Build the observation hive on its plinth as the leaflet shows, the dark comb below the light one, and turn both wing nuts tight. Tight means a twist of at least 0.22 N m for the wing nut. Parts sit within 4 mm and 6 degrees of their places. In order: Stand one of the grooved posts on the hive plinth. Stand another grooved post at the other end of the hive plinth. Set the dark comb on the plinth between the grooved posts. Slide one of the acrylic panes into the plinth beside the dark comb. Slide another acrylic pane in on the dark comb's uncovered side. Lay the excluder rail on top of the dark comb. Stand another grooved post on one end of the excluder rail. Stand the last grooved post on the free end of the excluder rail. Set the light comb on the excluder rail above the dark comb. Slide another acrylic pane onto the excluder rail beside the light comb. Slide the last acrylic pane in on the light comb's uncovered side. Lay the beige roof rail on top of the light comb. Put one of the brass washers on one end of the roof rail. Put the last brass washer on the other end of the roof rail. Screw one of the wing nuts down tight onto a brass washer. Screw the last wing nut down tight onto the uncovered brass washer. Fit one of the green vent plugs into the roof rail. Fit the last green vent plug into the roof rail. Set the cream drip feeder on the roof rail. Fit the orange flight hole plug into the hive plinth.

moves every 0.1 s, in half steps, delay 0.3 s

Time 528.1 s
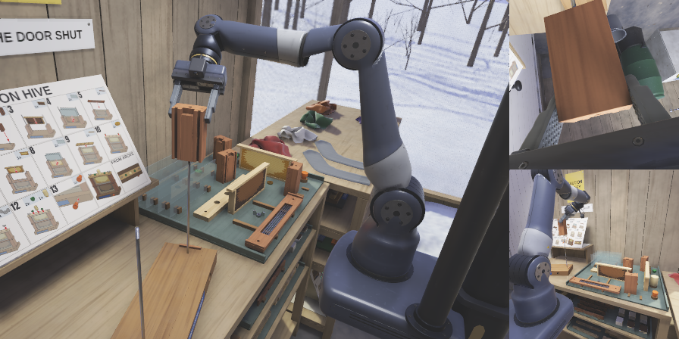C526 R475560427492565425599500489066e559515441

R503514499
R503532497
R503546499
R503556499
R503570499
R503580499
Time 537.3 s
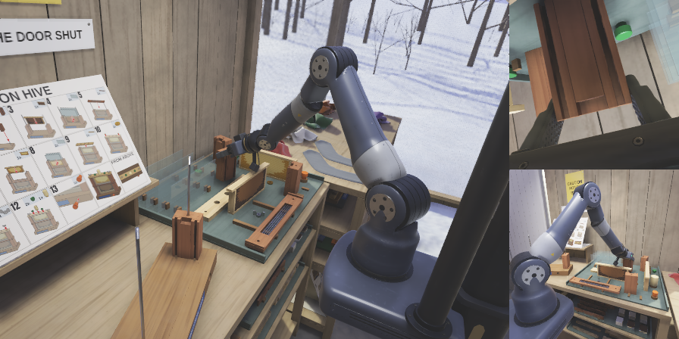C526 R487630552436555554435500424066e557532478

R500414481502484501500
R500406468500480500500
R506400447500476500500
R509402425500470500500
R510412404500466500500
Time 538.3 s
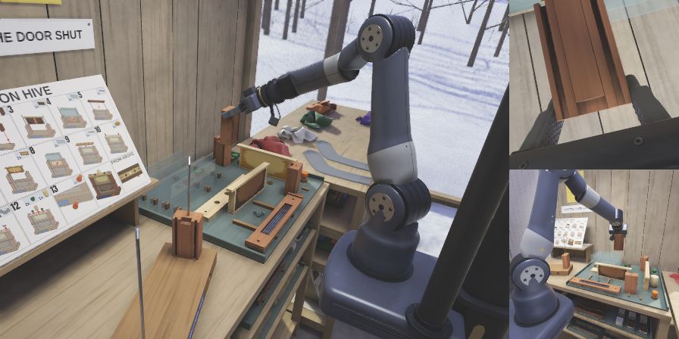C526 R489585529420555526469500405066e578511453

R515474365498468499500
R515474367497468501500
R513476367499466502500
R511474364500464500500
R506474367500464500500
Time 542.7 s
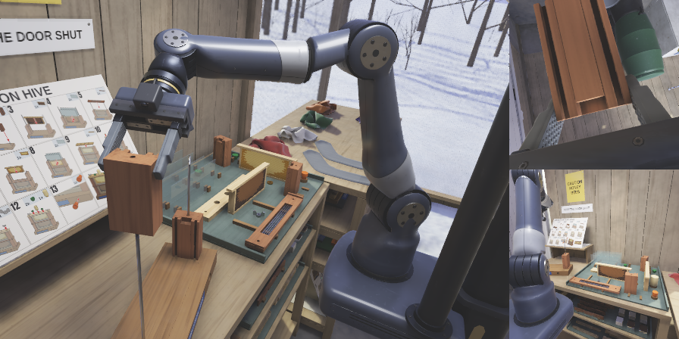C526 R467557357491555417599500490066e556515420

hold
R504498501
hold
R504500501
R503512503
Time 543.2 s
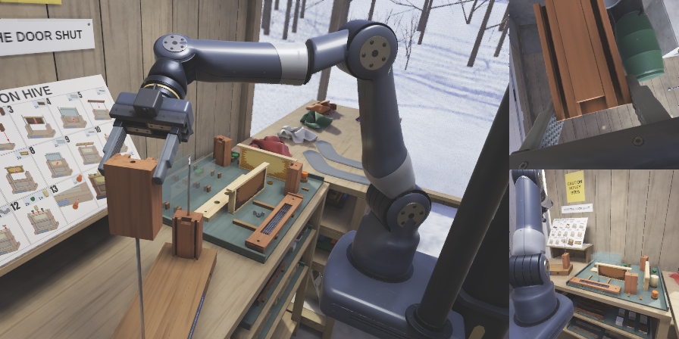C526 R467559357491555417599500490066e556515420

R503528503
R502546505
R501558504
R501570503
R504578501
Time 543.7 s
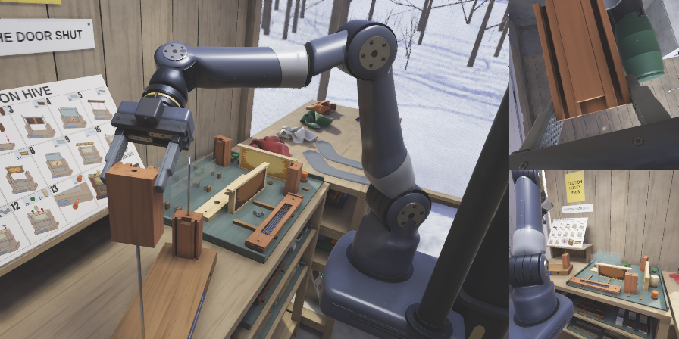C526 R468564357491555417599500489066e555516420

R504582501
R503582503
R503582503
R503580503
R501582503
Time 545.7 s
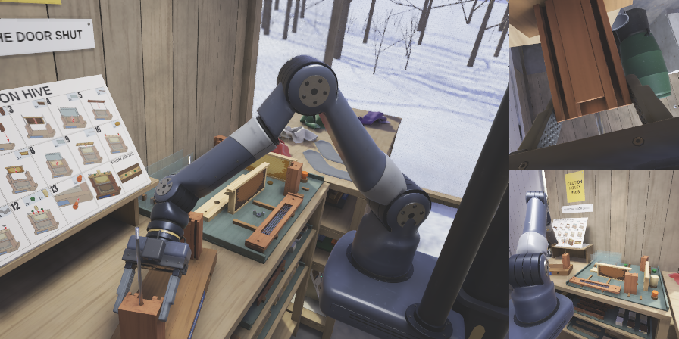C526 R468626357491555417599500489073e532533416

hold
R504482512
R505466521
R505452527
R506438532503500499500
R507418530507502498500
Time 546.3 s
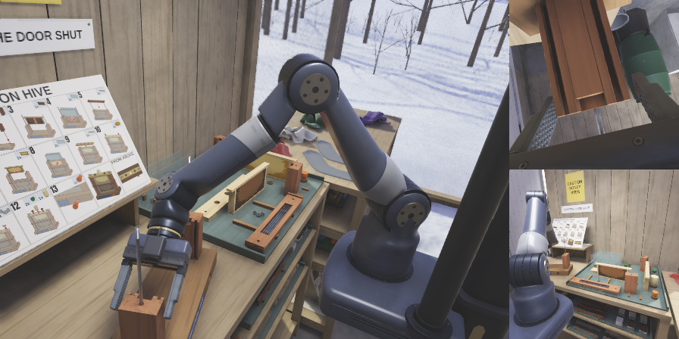C526 R468624358491555417599500489082e532532416

R508402530509504499500
R515394541513506500500
R525396555515506499462
R538412573516506497500
R550432587518508496500
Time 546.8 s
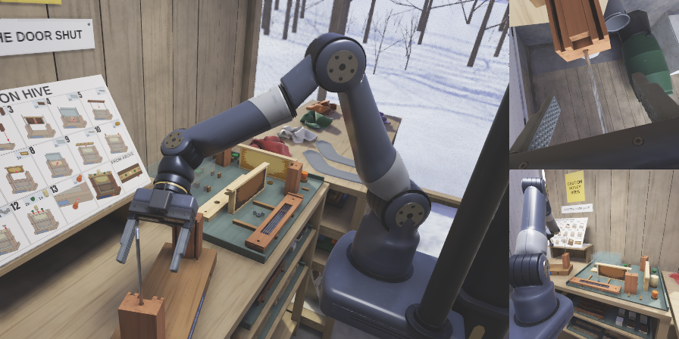C526 R469603367490559420599500487082e544522421

R561458598518508496500
R567480604518508496500
R570502609518506496500
R572516610518506496500
R571522607517506493500
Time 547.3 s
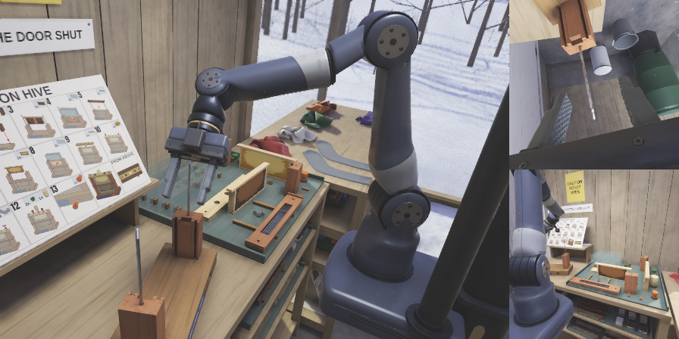C526 R482584389486572432598500480050e567511427

R567524610517506493500
R562526613519508494500
R555526617519508494500
R548524618519506494500
R539526624520508492500
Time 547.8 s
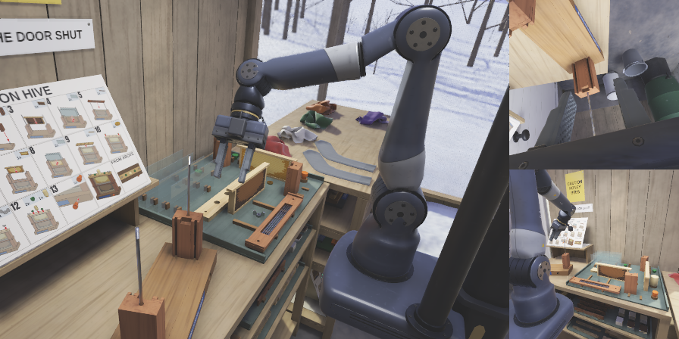C526 R500588419485582445596500473044e583507430

R532526628522508493500
R524526627522508491500
R514526630522508491500
R507526632522508491500
R501526632522510491500
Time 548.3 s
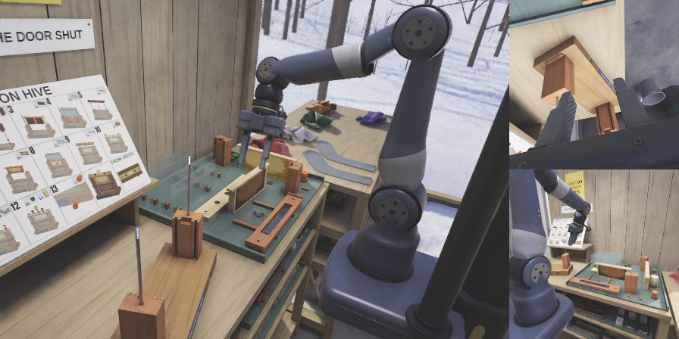C526 R511594452486591462594500465044e586506433

R497524630523510489500
R495526630523510489500
R495528630522510491500
R496530621520508490500
R497530607518508490500
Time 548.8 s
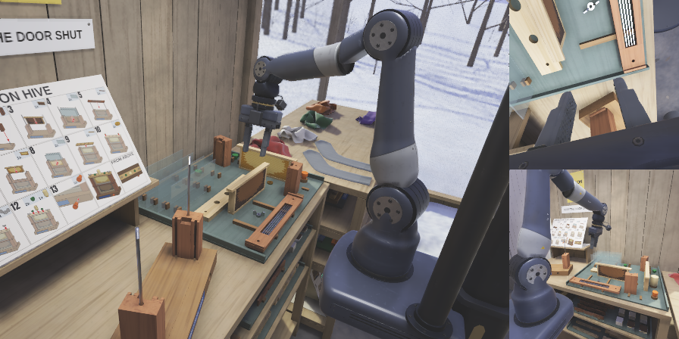C526 R512601487492598482590499457044e576510444

R498528578515506493500
R498526548510502495500
R499516521
hold
hold
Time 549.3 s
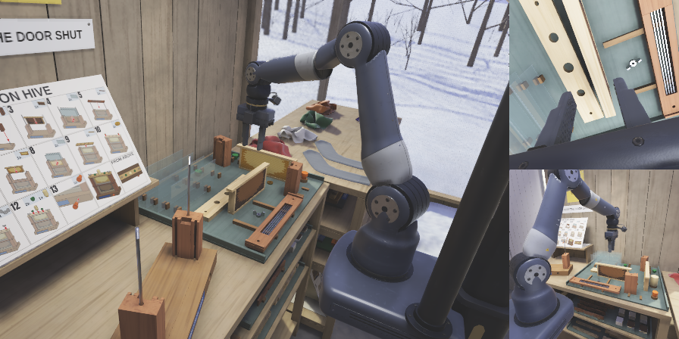C526 R511608515500600498587499450044e566517458

hold
hold
R501500498
R499502496
hold
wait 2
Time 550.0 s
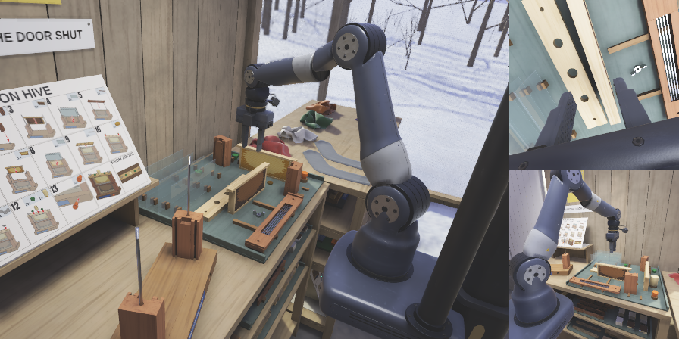C526 R511610516500600499587499450044e565518460

R505512498500498500500
R508528496500496500500
R505548498
R503566499
R502574501
R502574501
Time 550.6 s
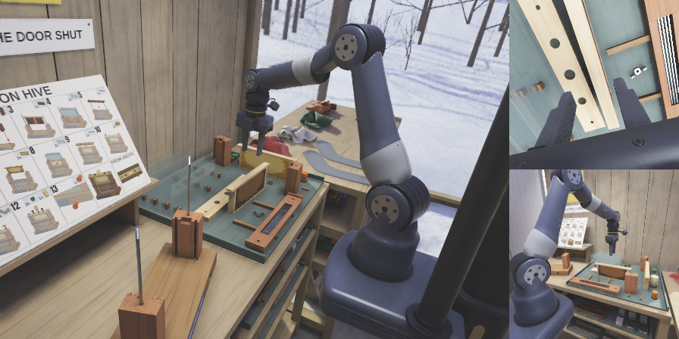C526 R511614515500600499588499452044e564518460

R503568499
R501558498
R500540500
R502524501
R503508499
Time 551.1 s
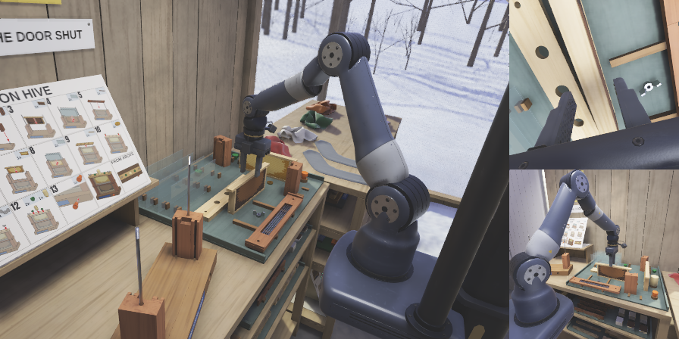C526 R512634515501600499588499452044e559524466

hold
hold
R500498500500500500460
R502498501500500500460
R503500499500500500461
hold
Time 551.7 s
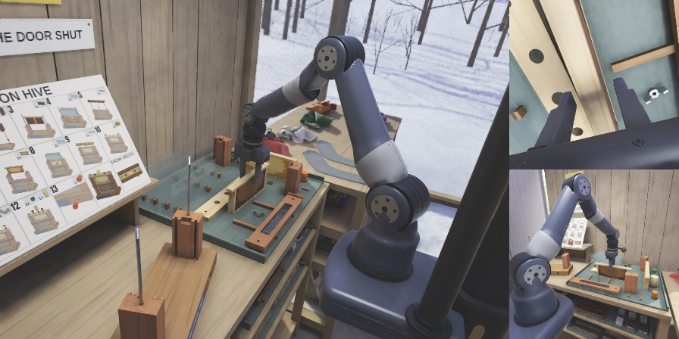C526 R512639515501600499588499452044e557526468

hold
hold
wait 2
R500482500
R500462500
R501452498
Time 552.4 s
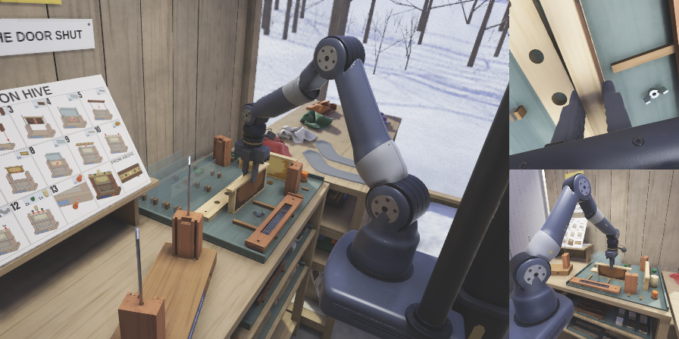C526 R512639515501600499588499452022e557526468

R502454494502498501500
R499462478500496500500
R496470458500496500500
R489468428500494500500
R486464402500492500500
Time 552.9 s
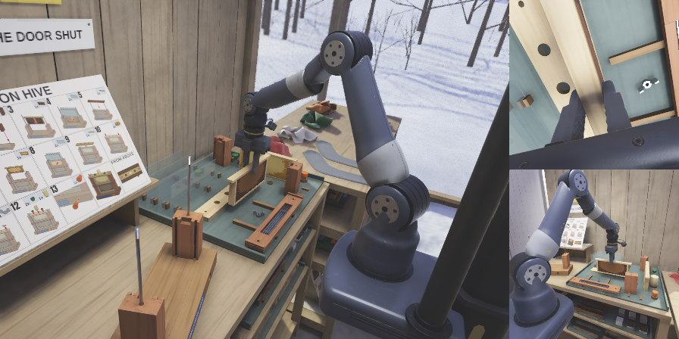C526 R511629514500600500588500452022e560523465

R485462387500490500500
R483462384498490499500
R482462381498490499500
R482462381498490499500
R483462380497490501500
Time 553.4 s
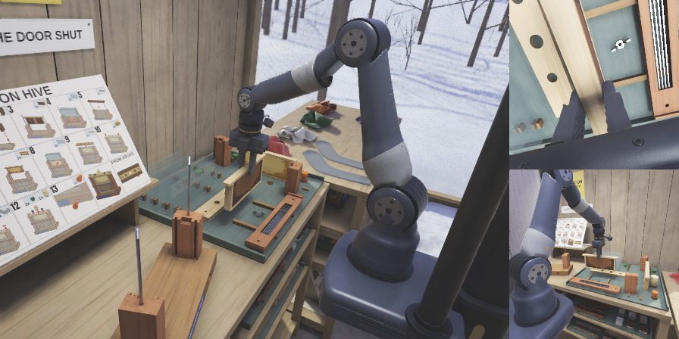C526 R508620491501600500591499459022e564515451

R482464381499490502500
R482464381500490500500
R482462381498490499500
R480462381498490499500
R480462383498492499500
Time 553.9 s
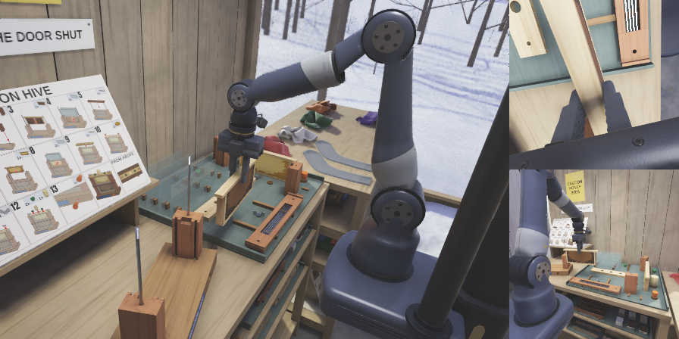C526 R502610458501600501595499468022e571510436

R480464383498492499500
R480464383497490501500
R475466383497490501500
R466468384498490499500
R452472390498488499500
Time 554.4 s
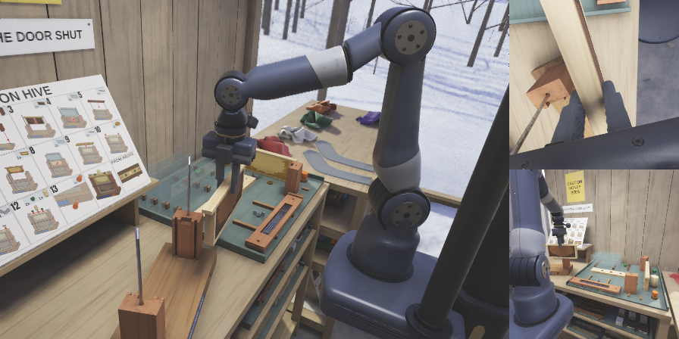C526 R497600426502600501597499476022e574508427

R442480406498490499500
R430492433500492500500
R424504463499494502500
R436518490497496501500
R454530503
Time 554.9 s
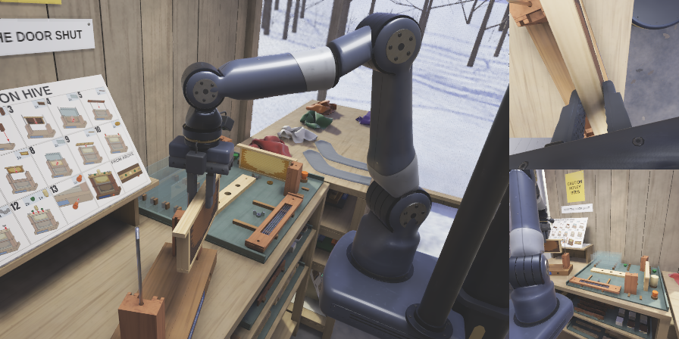C526 R485594397502600500599498486022e565512419

R477550507500498500500
R494568504
R501576503
R502576501
R502562501
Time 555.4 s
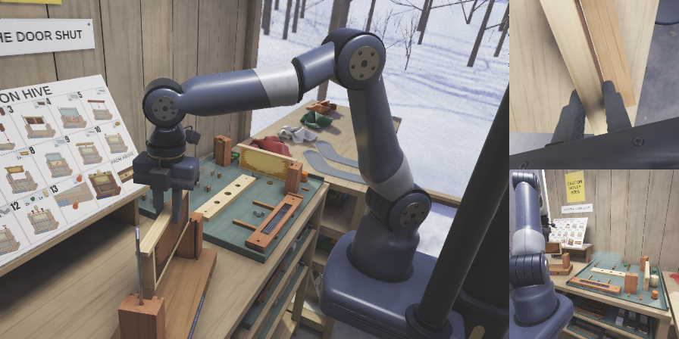C526 R472603394502600500599498489022e550519415

R504546501
R504522501
hold
hold
hold
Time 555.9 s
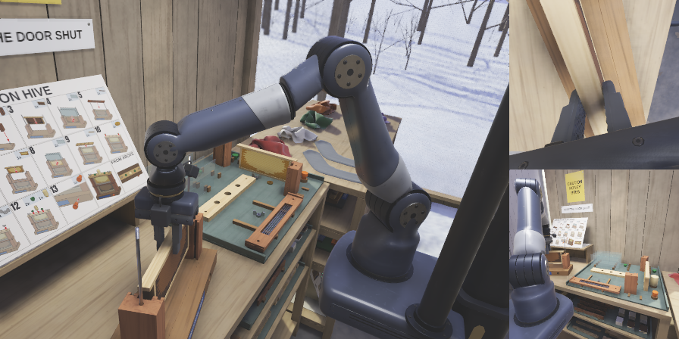C526 R472621394502600500599498489022e544523413

hold
R503496503
hold
R503496503
hold
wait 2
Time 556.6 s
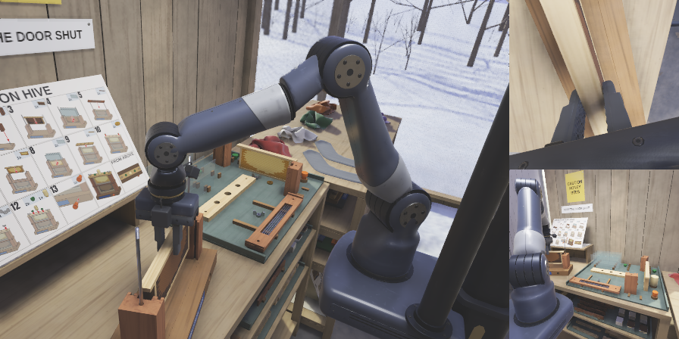C526 R472620395502600500599498489022e544523414

R502502501
R500508500
R500512500
R502510501
R504510501
R504510501
R502510501
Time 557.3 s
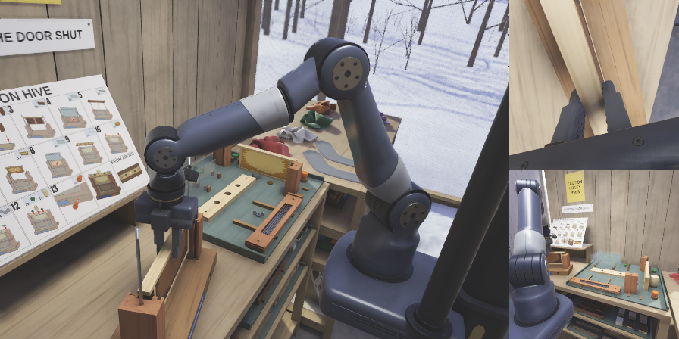C526 R471623394502600500599498489022e543524413

R502510501
R502508501
R502506501
hold
R501500503499500502512
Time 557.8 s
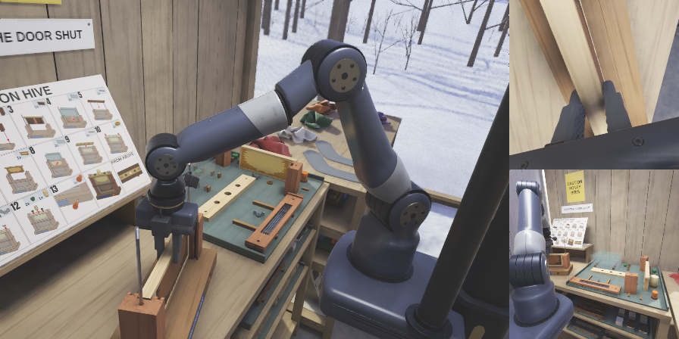C526 R472626394502600500599498489022e542525413

hold
R504498501500500500500
hold
hold
hold
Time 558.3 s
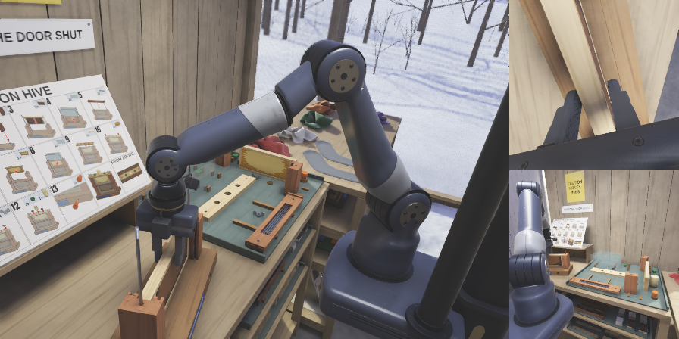C526 R472627394501600500599499489034e542525413

R502480501
R501458503
R503430503
R506408506500502500500
R519402519500506500500
R534410537500508500492
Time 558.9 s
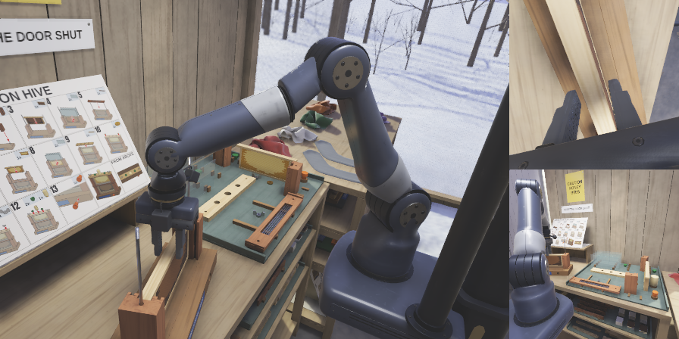C526 R472621394502600500599498489034e543524413

R553430561500508500500
R570454579500508500500
R578478591500508500500
R583494597500508500500
R576506603501508498500
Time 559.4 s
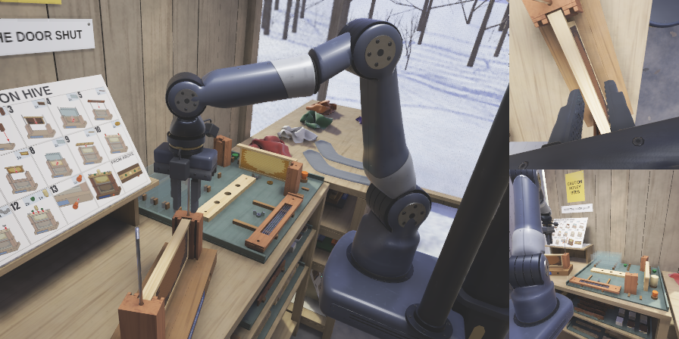C526 R480598405501600500599499483026e557515419

R564514609501510498500
R542520616502510501500
R521522622502508501500
R495524623503508499500
R471526619503508499500
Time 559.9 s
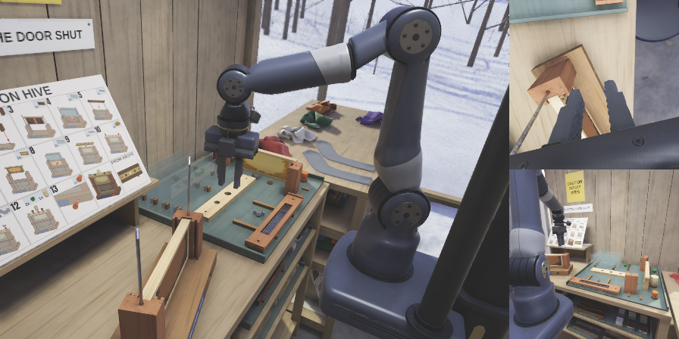C526 R500599432501600499597499475026e576508428

R451530616500508500500
R438530610500508500500
R428530604502508501500
R423528600502506501500
R421528598502506501500
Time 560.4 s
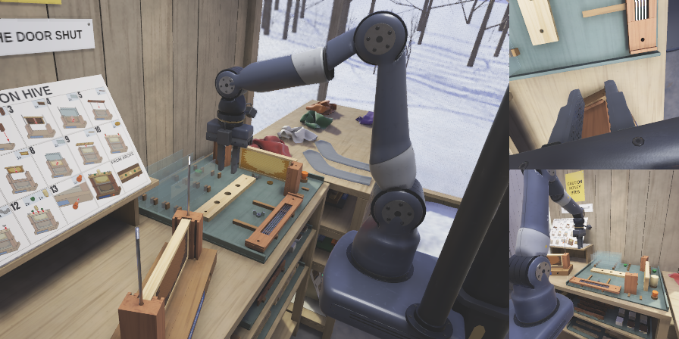C526 R494605464501600498594499467026e568511437

R420530597502506501500
R420532595501506503500
R422534596501506503500
R429534588502506501500
R439534576502506501500
